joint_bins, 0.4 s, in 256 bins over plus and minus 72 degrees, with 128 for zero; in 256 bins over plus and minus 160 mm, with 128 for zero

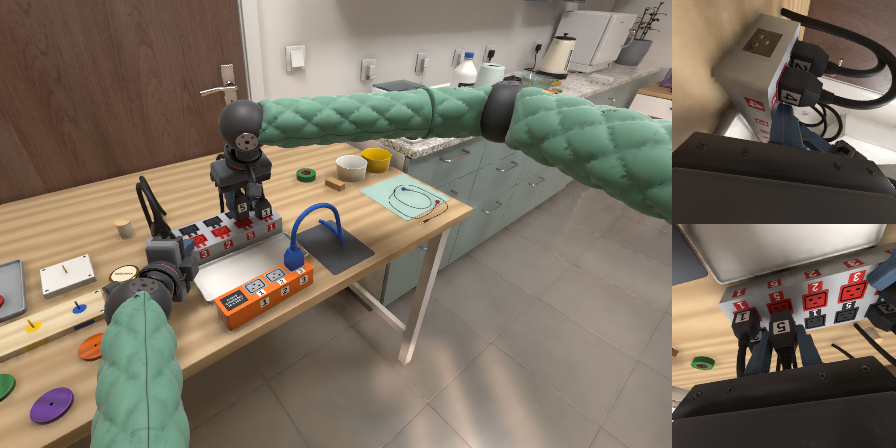R joints 66 79 -68 97 66 -80 67, 744 -709 106, 25 -27 -93, 74 67 0, 33. L joints 66 -21 -78 41 127 -25 -161, 825 -601 62, 11 -97 -23, 2 -23 97, 0. Torso joints 614. Camera 510 -87 511, 2 -81 -59, -100 -6 4

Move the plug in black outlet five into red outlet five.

127 128 128 128 128 129 129 46 128 128 128 128 128 128 128 0 128
